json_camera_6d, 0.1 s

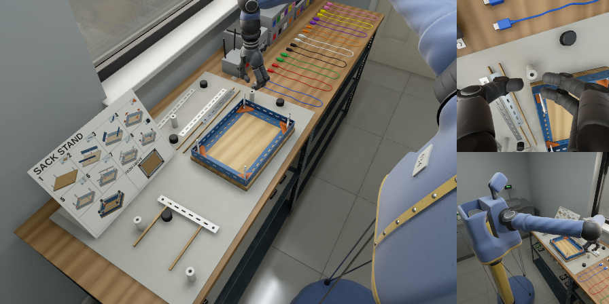R 101 -290 1382, 7 69 72, 63 53 -57, 31, tips 0 -28 158, 15 25 160, -15 25 160. Base. Camera 987, -2 -64 -77
{"arm": {"position": [0.101, -0.290, 1.382], "rotation": [0.775, -0.496, 0.392, 0.628, 0.532, -0.568], "gripper": 0.031, "thumb": [0.000, -0.028, 0.158], "index": [0.015, 0.025, 0.160], "middle": [-0.015, 0.025, 0.160]}, "base": [0.000, 0.000, 0.000]}

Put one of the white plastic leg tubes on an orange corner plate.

{"arm": {"position": [0.101, -0.286, 1.387], "rotation": [0.774, -0.497, 0.392, 0.629, 0.535, -0.565], "gripper": 0.031, "thumb": [0.000, -0.027, 0.158], "index": [0.015, 0.025, 0.161], "middle": [-0.015, 0.025, 0.161]}, "base": [0.000, 0.000, 0.000]}
